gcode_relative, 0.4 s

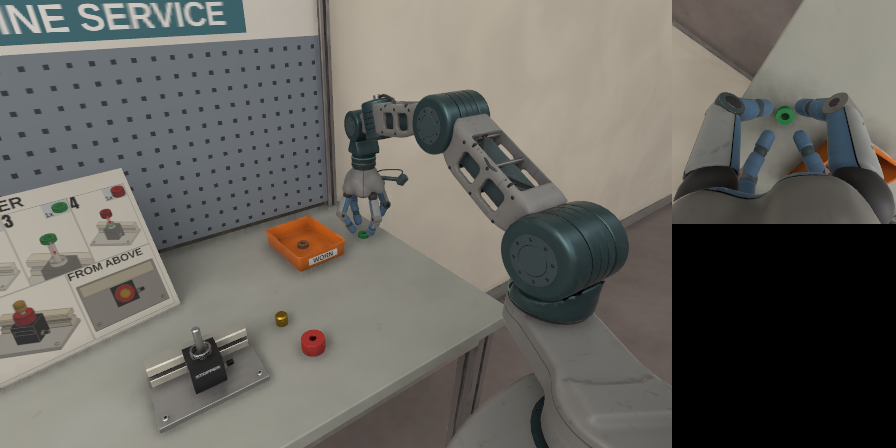R 714 -137 36, -1 0 -100, 14 99 0, 46, tips 0 -33 158, 33 0 158, 0 32 157, -32 0 157. Base. Camera -12 397 515, 75 -46 -47, -54 -84 -4

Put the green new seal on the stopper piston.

G91 G1 X-0.4 Y1.4 Z-4.3 A0.0 B0.0 C0.0 S35.1
M100 (thumb) 0.0 4.0 -1.5
M100 (index) -7.1 0.0 -2.5
M100 (middle) 0.0 -5.0 -1.4
M100 (ring) 5.7 0.0 -2.1
